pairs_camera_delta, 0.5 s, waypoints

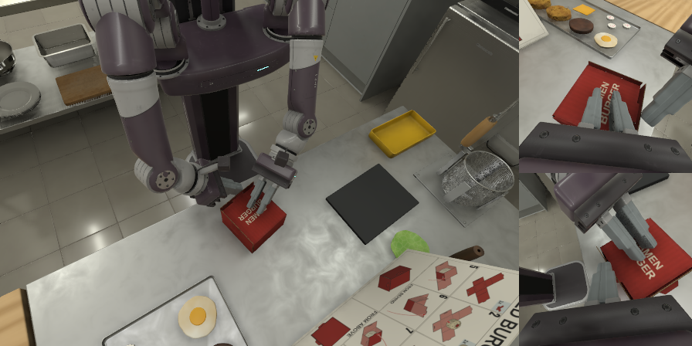R -60 39 704, 59 18 79, 36 82 -46, 0. L -7 80 689, -46 88 9, -86 -47 22, 17. Base. Camera 714, 6 -52 -85

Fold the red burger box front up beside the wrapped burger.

R: position x=+1 y=+2 z=-1 rotation rx=-0.4 ry=+0.0 rz=+0.0 grip=+1 | L: position x=+0 y=-1 z=+2 rotation rx=+0.7 ry=+0.1 rz=+0.0 | base forward=+0 left=+0 turn_left=+0.0
